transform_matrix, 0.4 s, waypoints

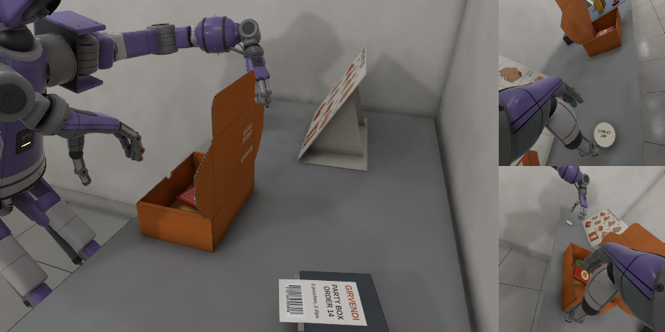R 399 -112 1013, 6 16 -98, 33 93 17, 80, tips 15 -1 124, 21 94 125, 4 94 125, -13 94 122. L 462 503 958, 2 0 -100, -59 81 -1, 80, tips 15 1 124, 21 -95 126, 4 -94 125, -12 -95 122. Base. Camera 858 -585 1336, -31 82 -47, 93 36 0
right matrix: -0.940 0.334 0.062 0.399 0.340 0.926 0.163 -0.112 -0.003 0.175 -0.985 1.013; gripper: 0.080; thumb: 0.015 -0.001 0.124; index: 0.021 0.094 0.125; middle: 0.004 0.094 0.125; ring: -0.013 0.094 0.122
left matrix: -0.807 -0.591 0.018 0.462 -0.591 0.807 0.002 0.503 -0.016 -0.009 -1.000 0.958; gripper: 0.080; thumb: 0.015 0.001 0.124; index: 0.021 -0.095 0.126; middle: 0.004 -0.094 0.125; ring: -0.012 -0.095 0.122
base: 0.000 0.000 0.000

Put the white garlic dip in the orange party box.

right matrix: -0.940 0.334 0.061 0.399 0.340 0.926 0.163 -0.112 -0.002 0.174 -0.985 1.012; gripper: 0.081; index: 0.021 0.095 0.125; ring: -0.013 0.095 0.122
left matrix: -0.822 -0.570 0.005 0.459 -0.570 0.822 0.001 0.519 -0.005 -0.001 -1.000 0.900; thumb: 0.015 0.000 0.124
